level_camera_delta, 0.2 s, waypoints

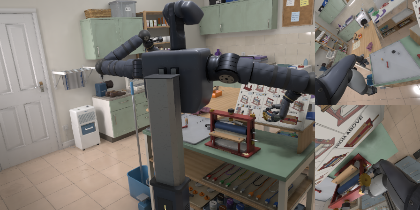R 569 477 1349, -78 36 51, 16 91 -39, 22, tips 14 21 124, 15 71 125, 6 45 63, -10 43 56, -22 42 51. L -11 189 1672, -1 100 0, -53 0 -85, 75, tips 15 -2 125, 24 -92 125, 6 -92 126, -10 -40 66, -21 -40 59. Base. Camera 701, -2 26 97, 100 8 0

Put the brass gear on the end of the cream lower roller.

R490540470501510513485t502521495i504480494m500499500r500500500l500500500 L501500499500500500501t500500500i500500500m500500500r500501501l500500499 B500500499
